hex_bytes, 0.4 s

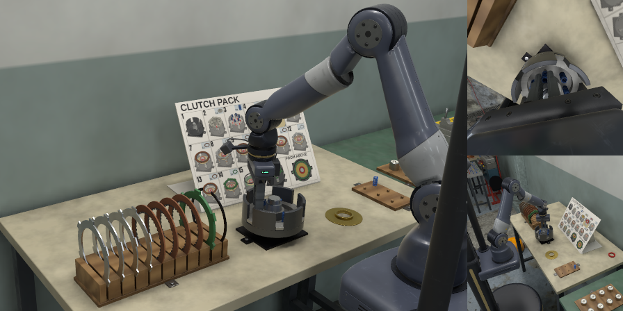R 91 663 1326, 0 100 0, -13 0 99, 12. Base. Camera 749, 2 38 93, 100 -5 0

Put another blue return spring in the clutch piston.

7FD7FE879800800800FFF800800800
